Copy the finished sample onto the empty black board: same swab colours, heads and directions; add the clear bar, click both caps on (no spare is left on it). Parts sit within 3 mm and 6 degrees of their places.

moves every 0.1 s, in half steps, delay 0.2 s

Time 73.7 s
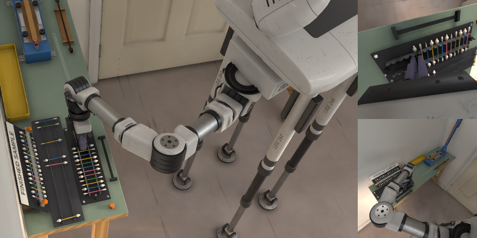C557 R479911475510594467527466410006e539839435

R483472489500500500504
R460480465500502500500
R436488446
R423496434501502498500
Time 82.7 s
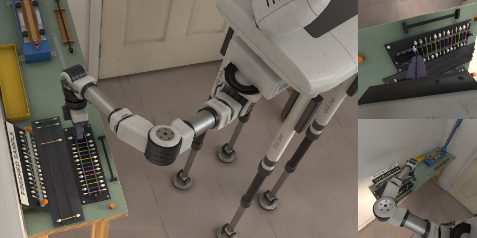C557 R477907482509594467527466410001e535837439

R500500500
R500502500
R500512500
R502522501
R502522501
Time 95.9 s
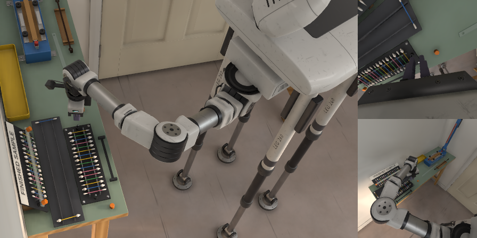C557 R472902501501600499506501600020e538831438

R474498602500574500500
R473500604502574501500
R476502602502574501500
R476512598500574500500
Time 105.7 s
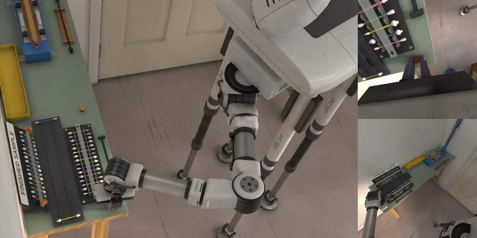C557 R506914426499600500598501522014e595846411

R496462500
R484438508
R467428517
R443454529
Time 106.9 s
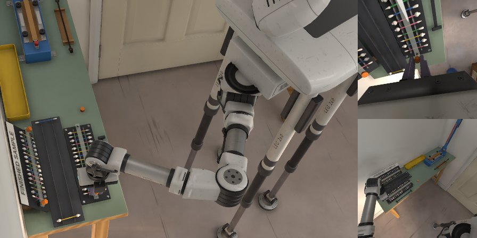C557 R493903432499600500598501522014e582842413

R500520500
R500518500
R500516500
R500516500
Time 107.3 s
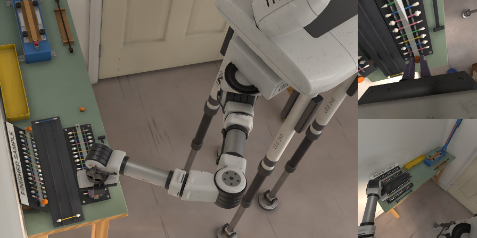C557 R493907432499600500598501522014e581844413

R500514500
R500514500
R500510500
R500504500
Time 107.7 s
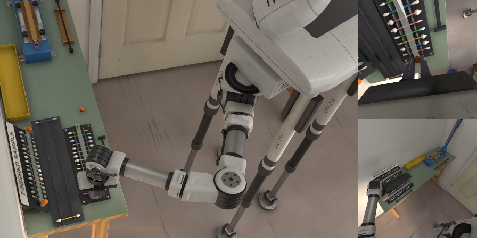C557 R493908432499600500598501522014e581845413

R500496500
R500494500
hold
hold
R500494500500500500510
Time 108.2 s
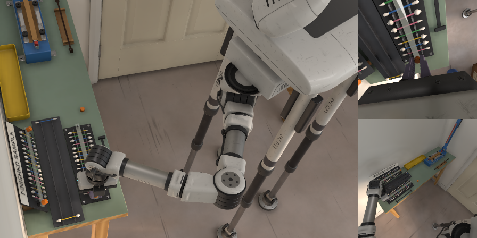C557 R493909432500600500598500522014e581845413

hold
hold
hold
hold
hold
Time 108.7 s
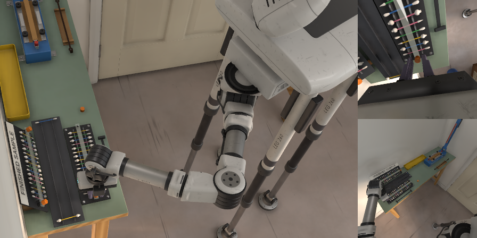C557 R493908432499600500598501522024e581844413

R500492500
R500474500
R500466506
R497472518
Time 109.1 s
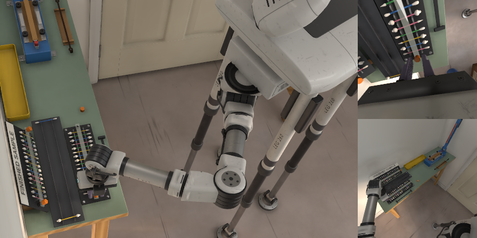C557 R493907432500600500598500522024e581844413

R490484546500500500506
R484492578
R479498601
R477500609
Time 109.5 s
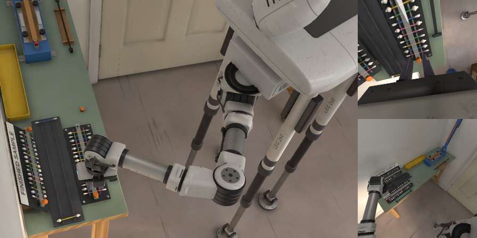C557 R491901441499600500598501522026e578840414

R477502609
R478500608
R477500609
R476500609
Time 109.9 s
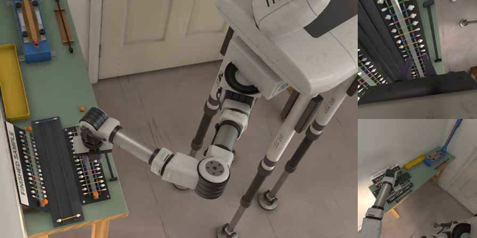C557 R487901463500600500598501522030e565839418

R477500609
R478500608500500500500
R478500608
R476500609
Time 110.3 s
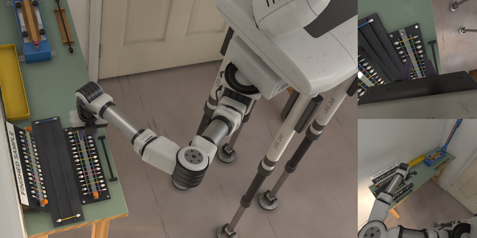C557 R482901483500600499598501522030e554838424

R476506607
R478516603
R484526582
R489532548
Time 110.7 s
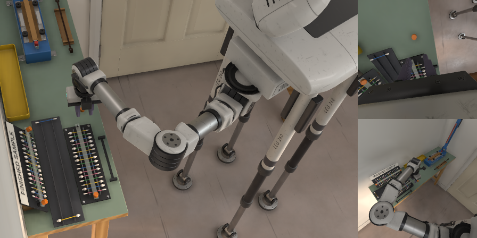C557 R478902505500600499598500522030e539837435

R497528518
R499516504
hold
hold
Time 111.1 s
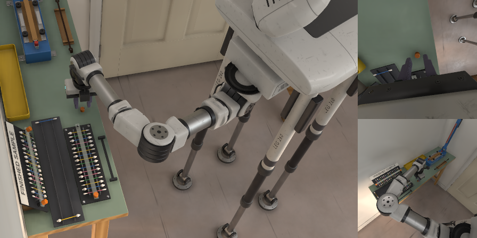C557 R476908514500600499598501522030e531840443

hold
R500512500
R500524500
R500530500
R500526500
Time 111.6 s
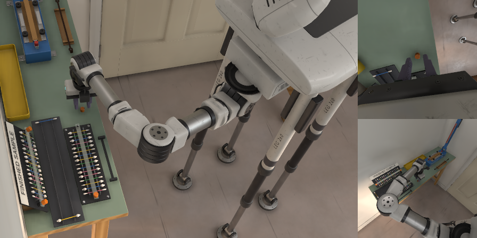C557 R476910514499600499598501522030e531841442

R500516500
hold
hold
R500500500500500500470
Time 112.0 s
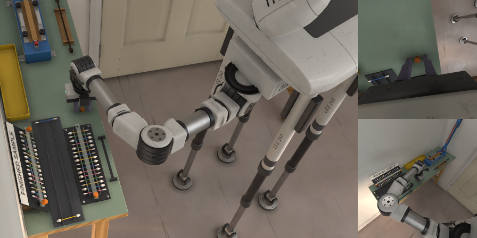C557 R476914514499600499598501522030e530843442

hold
hold
hold
hold
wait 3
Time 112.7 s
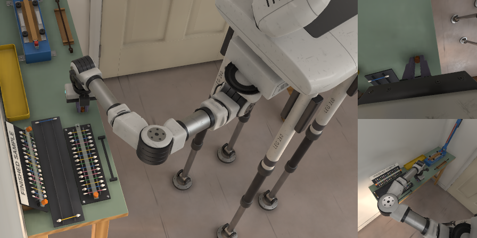C557 R476914514499600499598501522014e530843442

R500498500
R500482500
R500466500
R501460498
R499462491
R496456468
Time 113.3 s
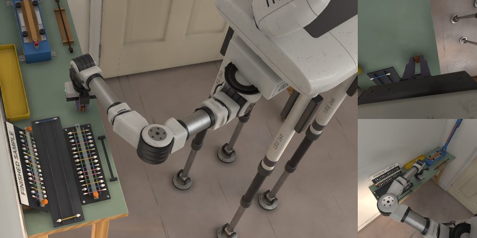C557 R476911514499600499598501522014e531841442

R494450446
R492464423
R491486416
R492508434
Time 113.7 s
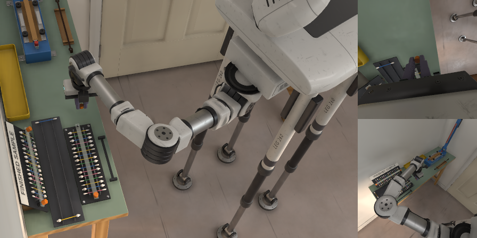C557 R475900506499600500598501522014e537836438

R494516461
R498514484
hold
hold
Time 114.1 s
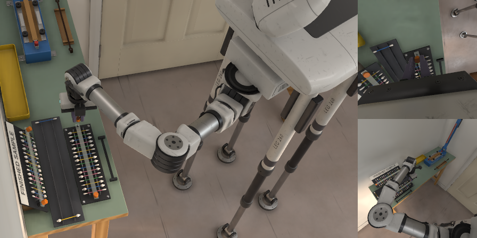C557 R474902494500600500598500522014e541838434

hold
R500512500
R500522500
R500524500
R500518500
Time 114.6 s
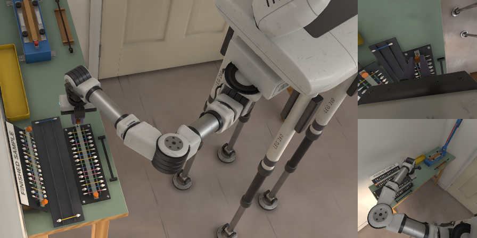C557 R474904494500600499598501522014e541839433

R500516500
R500516500
R500516500
R500514500
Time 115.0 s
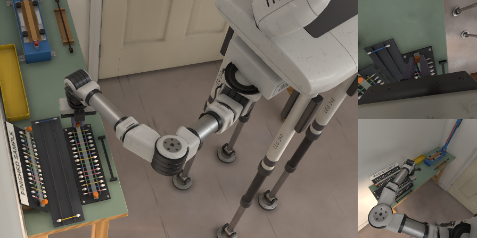C557 R474907494500600499598501522014e540840433

R500514500
R500512500
R500504500
R500496500
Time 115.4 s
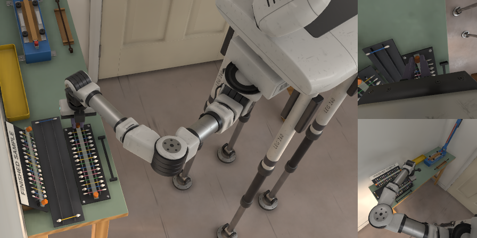C557 R474908494499600499598501522014e540841433

hold
hold
R500496500500500500510
hold
